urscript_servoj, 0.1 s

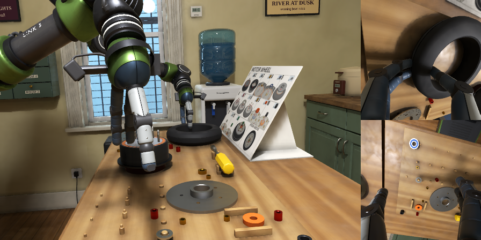R joints 13 -2 117 -33 -91 -129, 449 -367 169, 0 0 -100, -31 95 0, 126, tips 0 -75 146, 12 74 147, -12 74 147. L joints 27 36 36 54 -98 64, 604 335 49, 3 -33 -94, 10 -94 33, 29, tips 0 23 145, 12 -23 146, -12 -24 146. Torso joints 777. Base. Camera 486 -800 284, 7 98 -18, 100 -8 -4
servoj([0.2263, -0.0299, 2.0356, -0.5843, -1.5931, -2.2483]) # right
rq_move(0) # right
set_thumb([0.000, -0.075, 0.146]) # right
set_index([0.012, 0.074, 0.147]) # right
set_middle([-0.012, 0.074, 0.147]) # right
servoj([0.4647, 0.6310, 0.6304, 0.9466, -1.7042, 1.1137]) # left
rq_move(197) # left
set_thumb([0.000, 0.023, 0.145]) # left
set_index([0.012, -0.023, 0.146]) # left
set_middle([-0.012, -0.024, 0.146]) # left
set_torso([0.777])
set_base([0.000, 0.000, 0.0000])

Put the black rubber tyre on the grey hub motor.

servoj([0.2268, -0.0310, 2.0365, -0.5840, -1.5924, -2.2483]) # right
servoj([0.4676, 0.6154, 0.6817, 0.9586, -1.7302, 1.1425]) # left
rq_move(226) # left
set_thumb([0.000, -0.006, 0.131]) # left
set_index([0.012, 0.001, 0.137]) # left
set_middle([-0.012, 0.002, 0.137]) # left
set_base([0.000, 0.000, 0.0003])
